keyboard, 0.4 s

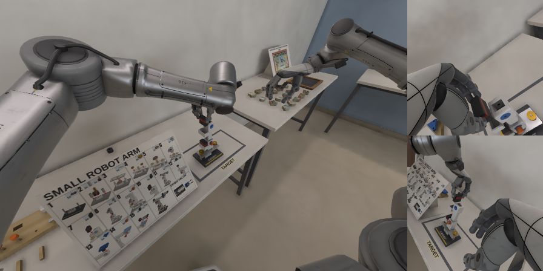R 306 282 556, -23 96 -14, -93 -18 31, 38, tips 14 23 134, 25 78 135, 7 77 136, -11 43 72. L -1 361 527, 0 100 2, 65 1 -76, 35, tips 14 -25 134, 26 -76 135, 7 -76 136, -12 -47 60. Base. Camera 634, 0 66 75, 100 0 0

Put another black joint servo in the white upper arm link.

R> x1 L> f18 s1 x15 thumb 1 0 0
